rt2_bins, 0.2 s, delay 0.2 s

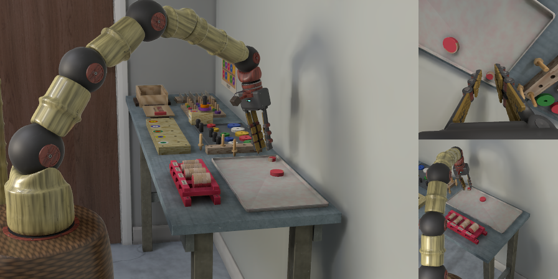R 790 160 69, 19 -12 -98, -23 96 -16, 31. Base. Camera -275 -1408 600, 47 84 -27, 88 -48 1

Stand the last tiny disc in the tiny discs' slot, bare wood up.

0 137 129 122 135 138 103 195 128 128 128
